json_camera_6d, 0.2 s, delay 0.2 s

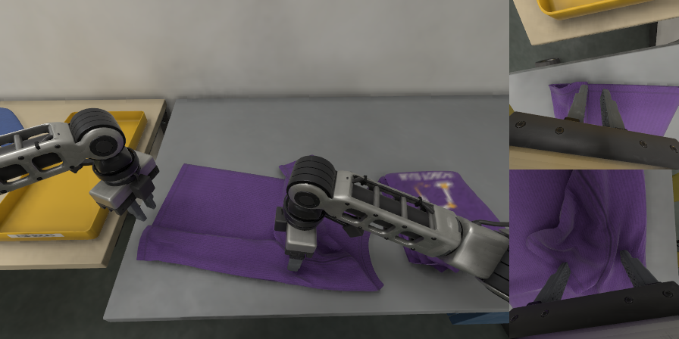R 82 156 510, 0 66 75, -14 74 -65, 80. L -233 85 522, 0 66 75, 37 -70 61, 22. Base. Head 0 49. Camera 1302, 0 -66 -75
{"right": {"position": [0.082, 0.156, 0.510], "rotation": [0.990, 0.104, -0.093, -0.139, 0.744, -0.653], "gripper": 0.080}, "left": {"position": [-0.233, 0.085, 0.522], "rotation": [-0.928, -0.280, 0.247, 0.373, -0.696, 0.613], "gripper": 0.022}, "base": [0.000, 0.000, 0.000], "head": [0.001, 0.850]}

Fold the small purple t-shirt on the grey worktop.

{"right": {"position": [0.083, 0.158, 0.513], "rotation": [0.990, 0.104, -0.098, -0.143, 0.744, -0.653], "gripper": 0.080}, "left": {"position": [-0.206, 0.023, 0.554], "rotation": [-0.969, -0.189, 0.158, 0.246, -0.727, 0.641], "gripper": 0.034}, "base": [0.000, 0.000, 0.000], "head": [-0.001, 0.849]}
